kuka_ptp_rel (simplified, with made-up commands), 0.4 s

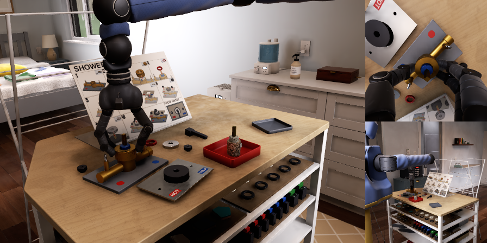R joints 90 8 -97 80 -83 1 127, 785 109 77, 1 0 -100, 82 58 1, 49, tips 0 -37 176, 15 35 178, -15 35 178. Torso joints 739. Camera 233 694 420, 50 -80 -33, -85 -52 -4

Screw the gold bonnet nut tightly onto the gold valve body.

PTP_REL {A1 0.43, A2 -0.02, A3 -0.74, A4 0.16, A5 0.68, A6 0.52, A7 9.07}
GRIP(34.6)
SET_thumb({thumb_x 0.0, thumb_y -5.0, thumb_z 2.2})
SET_index({index_x 0.0, index_y 3.8, index_z 1.1})
SET_middle({middle_x 0.0, middle_y 4.9, middle_z 1.9})
